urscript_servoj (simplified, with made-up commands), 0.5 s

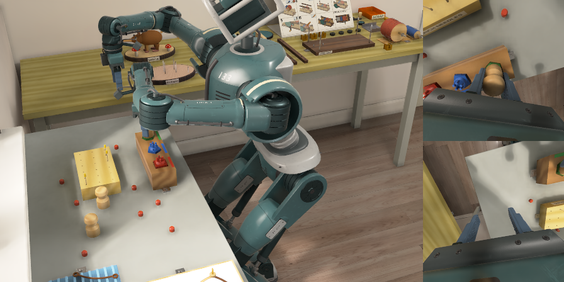R joints 113 77 -97 114 -79 101 -142, 375 -358 175, 0 1 -100, 0 100 1, 64. L joints 96 -9 -93 90 96 -86 -115, 323 -139 91, 0 0 -100, -56 -83 0, 36. Torso joints 252. Base. Camera 588 1346 970, -26 -81 -53, -95 33 -2
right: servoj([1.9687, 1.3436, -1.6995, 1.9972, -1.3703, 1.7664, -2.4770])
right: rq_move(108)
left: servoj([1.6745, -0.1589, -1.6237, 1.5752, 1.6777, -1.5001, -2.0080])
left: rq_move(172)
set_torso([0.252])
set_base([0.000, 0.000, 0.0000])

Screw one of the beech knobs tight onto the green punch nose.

right: servoj([1.9721, 1.3422, -1.6970, 1.9958, -1.3676, 1.7704, -2.4762])
left: servoj([1.6597, -0.1577, -1.6171, 1.5789, 1.6556, -1.5135, -2.7980])
left: rq_move(137)
set_torso([0.251])
set_base([0.000, 0.000, -0.0001])
